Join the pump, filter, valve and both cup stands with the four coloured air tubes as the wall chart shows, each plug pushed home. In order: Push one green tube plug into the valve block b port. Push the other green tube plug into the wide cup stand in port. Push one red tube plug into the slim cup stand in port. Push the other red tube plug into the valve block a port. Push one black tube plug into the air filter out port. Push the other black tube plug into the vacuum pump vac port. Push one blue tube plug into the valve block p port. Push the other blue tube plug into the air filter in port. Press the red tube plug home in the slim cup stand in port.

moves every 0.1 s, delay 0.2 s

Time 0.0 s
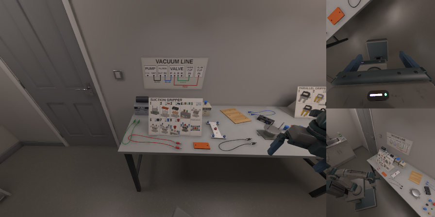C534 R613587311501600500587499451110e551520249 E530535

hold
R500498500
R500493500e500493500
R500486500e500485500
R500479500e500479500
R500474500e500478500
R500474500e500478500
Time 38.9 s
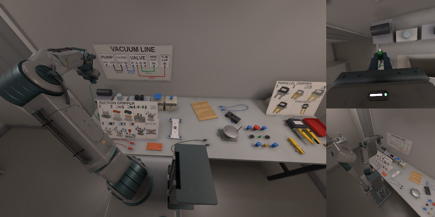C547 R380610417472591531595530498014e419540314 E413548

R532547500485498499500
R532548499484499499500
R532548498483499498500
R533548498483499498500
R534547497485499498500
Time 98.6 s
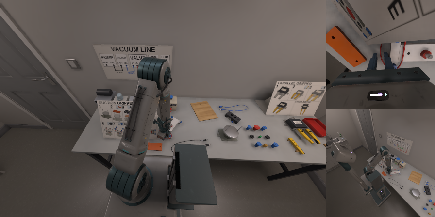C547 R502693355500600500551500586020e492548344 E413548

R500500500
hold
hold
hold
hold
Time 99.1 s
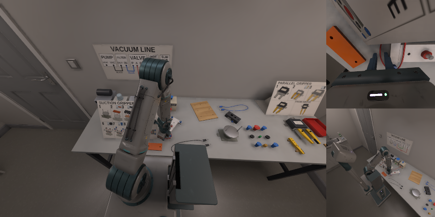C547 R502694355500600500551500586020e493548344 E413548

hold
R500500500500500500480
hold
hold
hold
hold
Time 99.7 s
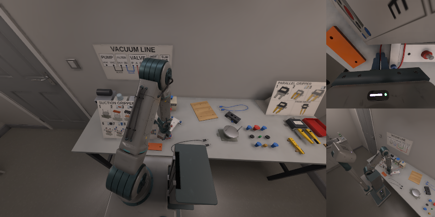C547 R502694355500600500551500586003e493548344 E413548

hold
R500493500
R500486501
R500482502
R500483503501499500500
R500483504502498499500
R499483505503497498500
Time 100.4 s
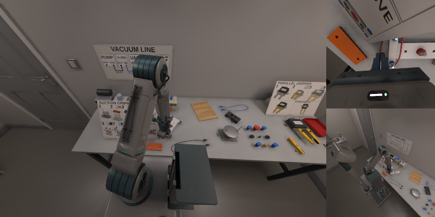C547 R502688356501600500551499586003e489545341 E413548

R497480508505495497500
R496479509506492497500
R494489502507485497500
R492501494508478497500
R492508489508477498500
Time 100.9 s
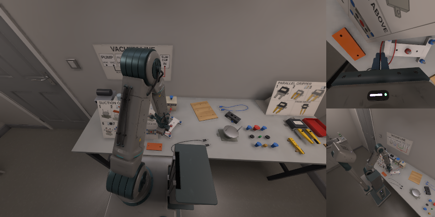C547 R500678359504600509541490591003e484537334 E413548

R492509490507481499500
R494506494504489500500
hold
hold
hold
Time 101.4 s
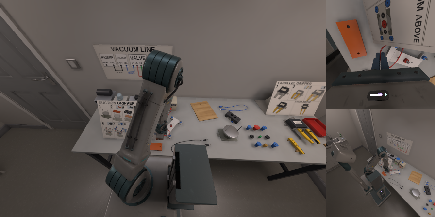C547 R497681355503598521512479597003e500538328 E413548

R496500498499491500500
R490500496497482500500
R488502493495478500500
R489505493494478500500
R494511492494483499500
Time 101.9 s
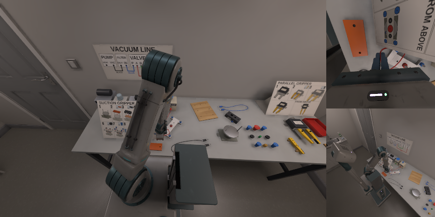C547 R494681354499598518495482598003e499537328 E413548

R499517492495489499500
R501518492495492499500
R501516492495494500500
R499510492
hold
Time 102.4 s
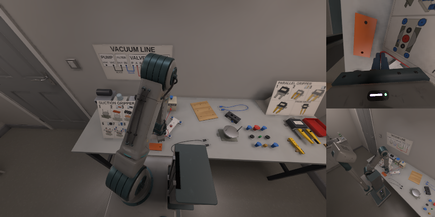C547 R493688351498600509471490595003e496542335 E413548

R498501493498499500500
hold
R497501494
hold
R498501495
